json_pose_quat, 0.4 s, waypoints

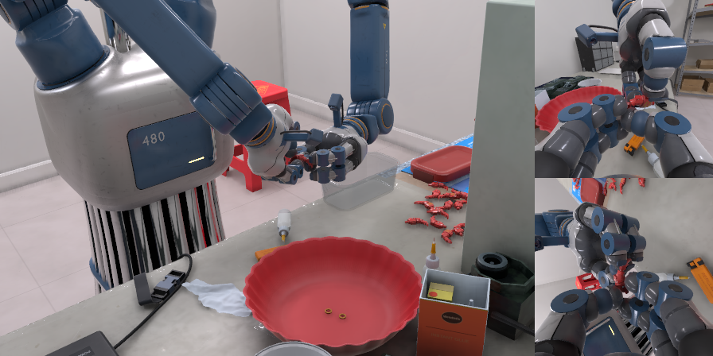R 483 55 152, -30 66 -69, 35 -59 -73, 0, tips 0 -13 108, 16 10 113, -15 5 109. L 504 91 135, 34 -94 -4, -94 -34 0, 0, tips 0 8 107, 16 -6 110, -15 -5 110. Camera 1147 -444 519, -74 51 -43, 59 80 -7
{"right": {"position": [0.483, 0.055, 0.152], "rotation": [0.390, -0.890, -0.226, 0.071], "gripper": 0.000, "thumb": [0.000, -0.013, 0.108], "index": [0.016, 0.010, 0.113], "middle": [-0.015, 0.005, 0.109]}, "left": {"position": [0.504, 0.091, 0.135], "rotation": [0.398, 0.592, -0.414, 0.566], "gripper": 0.000, "thumb": [0.000, 0.008, 0.107], "index": [0.016, -0.006, 0.110], "middle": [-0.015, -0.005, 0.110]}}

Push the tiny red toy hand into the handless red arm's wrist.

{"right": {"position": [0.484, 0.056, 0.152], "rotation": [0.389, -0.891, -0.225, 0.071], "thumb": [0.000, -0.011, 0.106], "index": [0.014, 0.003, 0.108], "middle": [-0.015, 0.006, 0.111]}, "left": {"position": [0.503, 0.090, 0.135], "rotation": [0.392, 0.592, -0.414, 0.570], "thumb": [0.000, 0.006, 0.106], "index": [0.015, -0.004, 0.109], "middle": [-0.015, -0.004, 0.109]}}
